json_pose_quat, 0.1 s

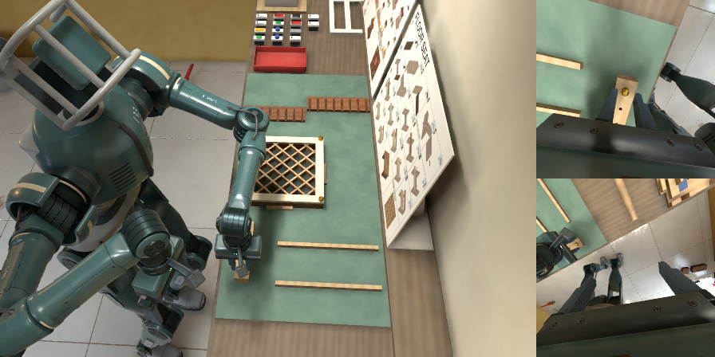R 360 -298 1188, 0 0 -100, 0 -100 0, 110. L 411 -80 921, -1 1 -100, -97 -24 0, 28. Base. Camera 682 -624 2057, -20 58 -79, 95 30 -2
{"right": {"position": [0.360, -0.298, 1.188], "rotation": [0.000, -1.000, 0.001, 0.000], "gripper": 0.110}, "left": {"position": [0.411, -0.080, 0.921], "rotation": [0.002, -0.787, 0.617, 0.006], "gripper": 0.028}, "base": [0.000, 0.000, 0.000]}

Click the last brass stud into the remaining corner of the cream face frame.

{"left": {"position": [0.411, -0.079, 0.913]}}
